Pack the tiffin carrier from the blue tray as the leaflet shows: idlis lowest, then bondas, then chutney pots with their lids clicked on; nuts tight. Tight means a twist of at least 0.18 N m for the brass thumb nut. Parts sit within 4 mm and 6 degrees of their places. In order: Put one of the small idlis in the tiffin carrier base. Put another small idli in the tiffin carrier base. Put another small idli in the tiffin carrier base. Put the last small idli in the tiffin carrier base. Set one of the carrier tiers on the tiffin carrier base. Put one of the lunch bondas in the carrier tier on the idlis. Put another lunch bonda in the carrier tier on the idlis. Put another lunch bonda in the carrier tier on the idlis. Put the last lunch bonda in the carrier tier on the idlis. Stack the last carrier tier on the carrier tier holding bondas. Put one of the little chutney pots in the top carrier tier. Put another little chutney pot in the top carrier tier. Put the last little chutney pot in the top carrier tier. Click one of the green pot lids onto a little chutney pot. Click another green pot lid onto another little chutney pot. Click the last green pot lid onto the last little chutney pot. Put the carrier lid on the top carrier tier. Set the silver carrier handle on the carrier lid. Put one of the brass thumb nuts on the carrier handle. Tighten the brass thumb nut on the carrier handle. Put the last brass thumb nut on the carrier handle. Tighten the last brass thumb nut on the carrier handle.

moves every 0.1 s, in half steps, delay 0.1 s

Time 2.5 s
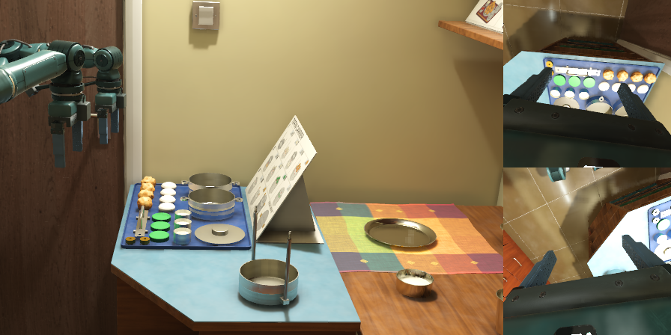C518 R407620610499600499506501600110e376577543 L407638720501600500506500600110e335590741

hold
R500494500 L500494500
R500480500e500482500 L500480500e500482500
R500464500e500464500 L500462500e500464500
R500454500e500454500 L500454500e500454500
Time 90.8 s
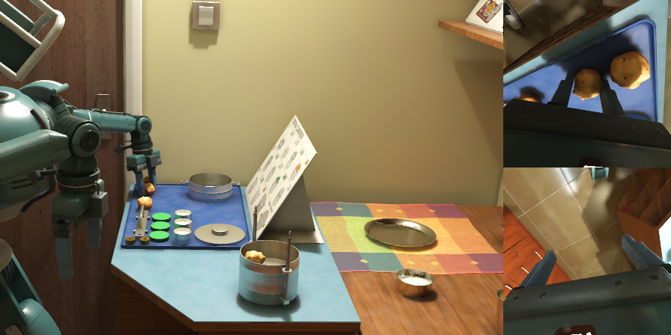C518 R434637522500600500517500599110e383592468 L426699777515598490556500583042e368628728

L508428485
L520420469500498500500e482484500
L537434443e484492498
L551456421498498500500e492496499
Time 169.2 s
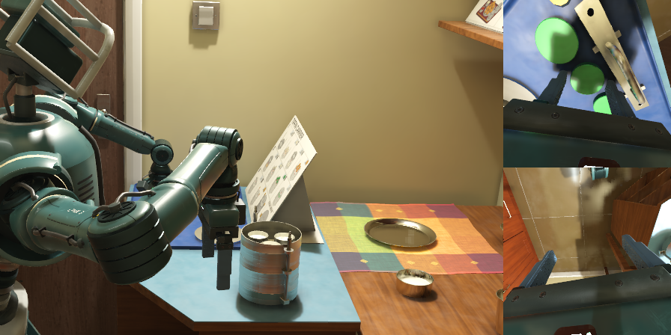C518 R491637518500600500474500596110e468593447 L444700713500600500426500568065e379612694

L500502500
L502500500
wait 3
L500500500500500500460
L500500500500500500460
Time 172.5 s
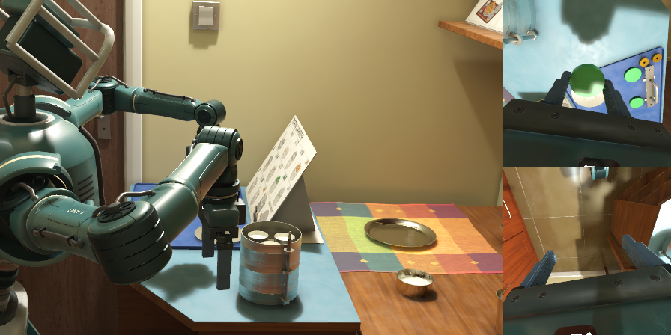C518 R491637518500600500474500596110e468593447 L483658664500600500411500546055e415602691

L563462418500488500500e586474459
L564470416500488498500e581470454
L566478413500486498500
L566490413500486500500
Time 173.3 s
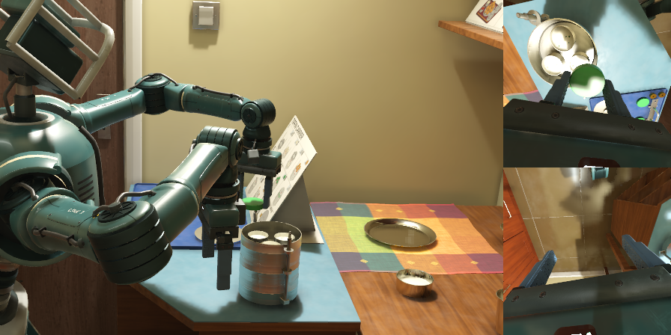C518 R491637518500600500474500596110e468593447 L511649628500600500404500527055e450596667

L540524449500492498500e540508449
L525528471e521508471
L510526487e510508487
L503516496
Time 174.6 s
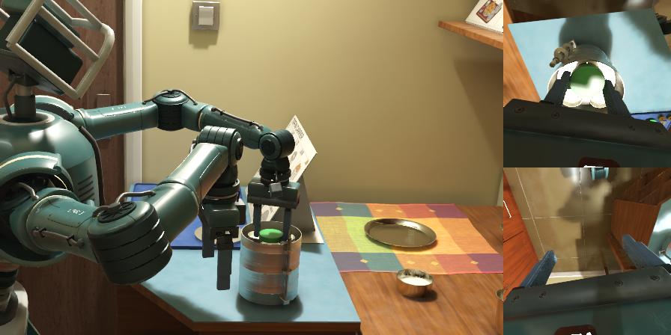C518 R491637518500600500474500596110e468593447 L519665618500600499403501522055e456603660

L500526500
L500524500
L500522500
L500522500
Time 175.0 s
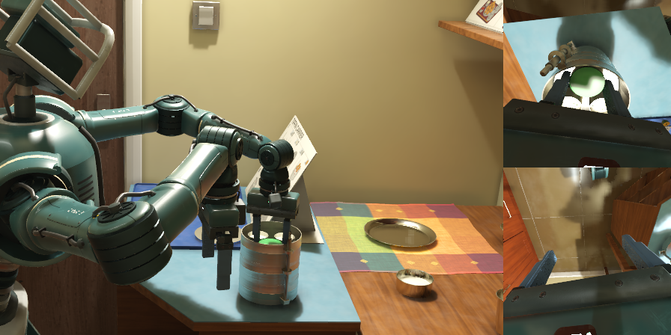C518 R491637518500600500474500596110e468593447 L519669618501600499403501522055e456605660

L500530500
L500530500
L500528500
L500518500
L500508500
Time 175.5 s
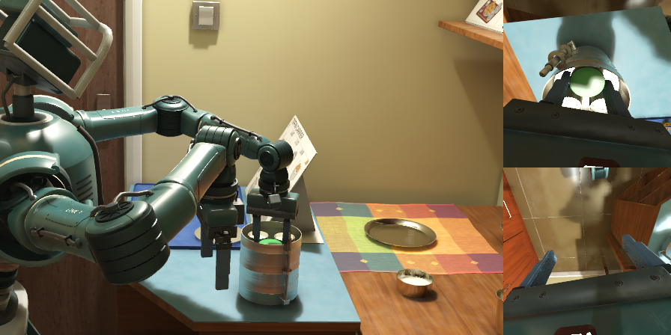C518 R491637518500600500474500596110e468593447 L519669618501600499403501522055e456606659

L500506500
hold
hold
L500500500
hold
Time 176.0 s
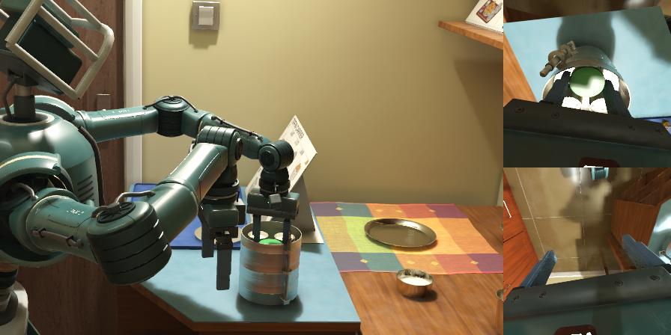C518 R491637518500600500474500596110e468593447 L519669618500600499403501522055e456606660

hold
hold
L500500500500500500510
L500500500500500500508
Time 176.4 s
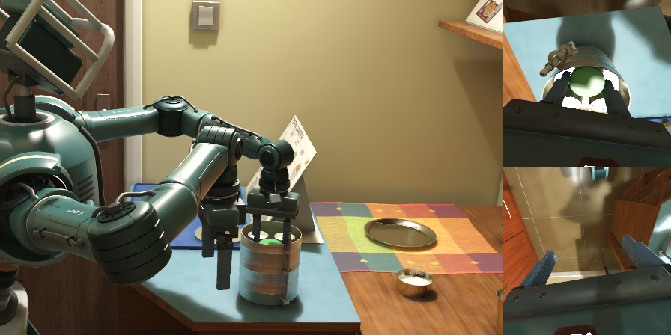C518 R491637518500600500474500596110e468593447 L519669618500600499403501522057e456606660

hold
hold
hold
hold
L500480500
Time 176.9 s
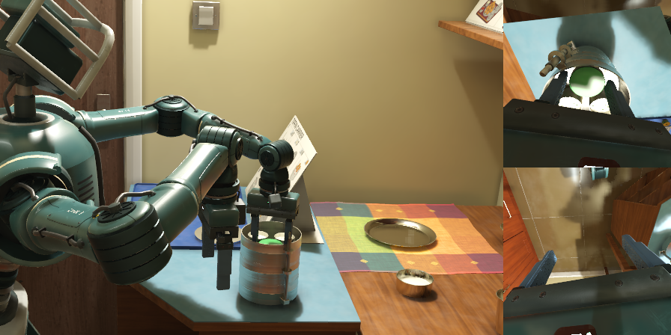C518 R491637518500600500474500596110e468593447 L519669618500600499403501523063e456606660

L498456500
L496424502
L489410511500502500500
L468428536500510500500
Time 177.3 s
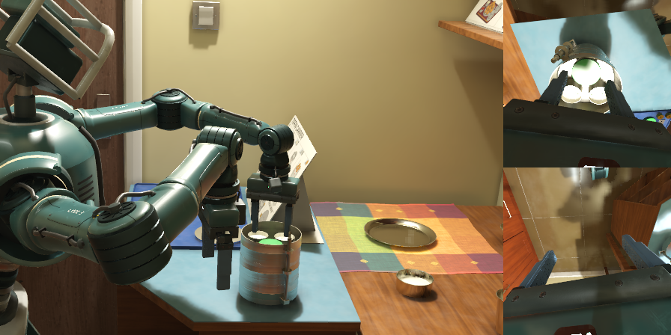C518 R491637518500600500474500596110e468593447 L518655619501600499403501523063e454600661

L445460563500518502500e447478563
L431484579500520502500e432488575
L427496581500522500500e425498576
L425506580500522500500
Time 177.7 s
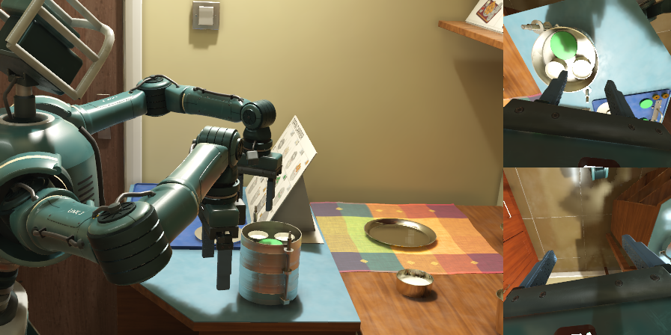C518 R491637518500600500474500596110e468593447 L504650634501600499407501537063e441597676

L427512579500522502500
L427526579500522502500
L431538577500522502500
L432546575500522502500
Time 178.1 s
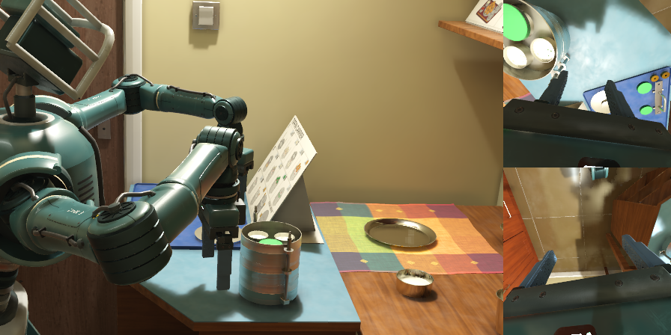C518 R491637518500600500474500596110e468593447 L488655650501600499414501551063e423601688

L434546574502522500500
L432546575500522500500e411520529
L432546573500522500500e410518523
L432546573500520500500e415516514
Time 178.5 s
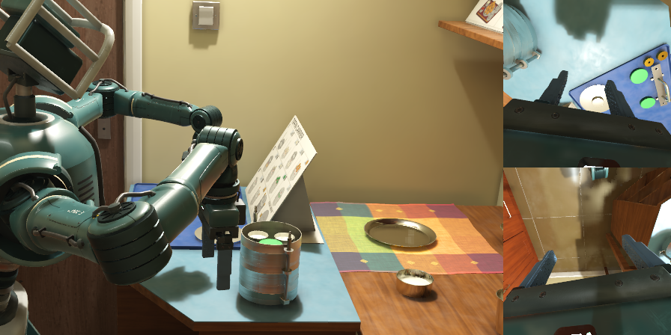C518 R491637518500600500474500596110e468593447 L474664666501600499424501565063e403606694

L432546573500520502500
L432546575502522502500
L434546574502522500500
L434546572500522500500
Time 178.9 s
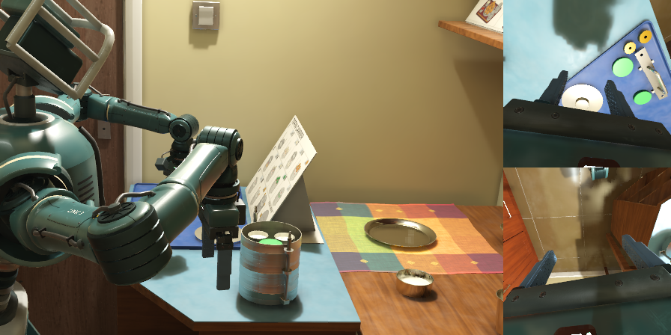C518 R491637518500600500474500596110e468593447 L459674681501600500435501576063e386610695

L436544570500520500500
L447544559500516500500
L461540545500512500500
L477534527502508502500
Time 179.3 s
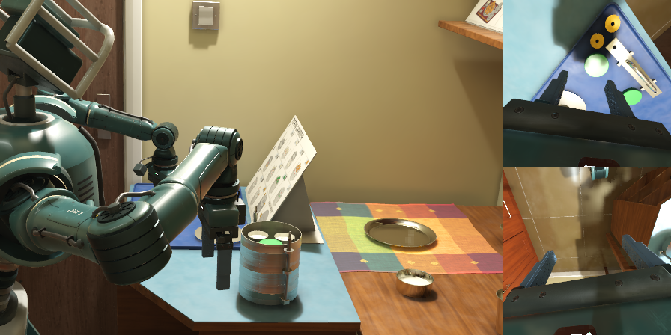C518 R491637518500600500474500596110e468593447 L448684694501600499445501583063e374611693

L486526514502504502500
L495514505500502500500
L498504502
hold
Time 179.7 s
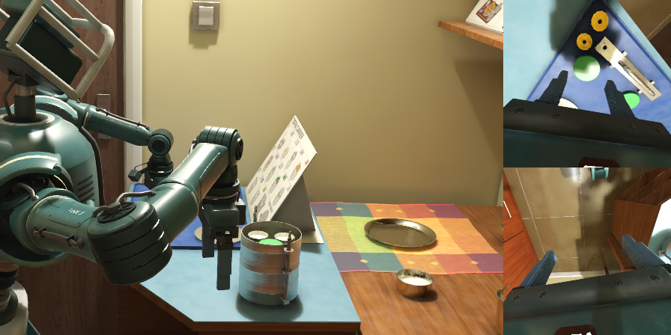C518 R491637518500600500474500596110e468593447 L446687696500600500447500585063e374611693

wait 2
L500522500500500500503
L500544498
L500554498
L500550500
